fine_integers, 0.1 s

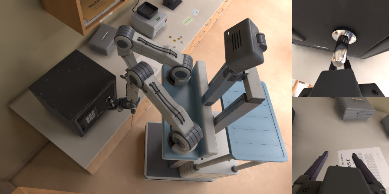R 580 -365 75, 31 -57 -76, -69 -68 23, 80. L 658 -84 63, 57 -16 -81, -28 -96 -1, 17. Camera 548 438 1235, -9 -47 -88, -99 -3 12
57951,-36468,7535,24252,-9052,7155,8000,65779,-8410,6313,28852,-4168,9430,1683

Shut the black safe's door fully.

57940,-36468,7555,24254,-9055,7158,8000,64722,-9546,6223,28103,-3446,8143,0
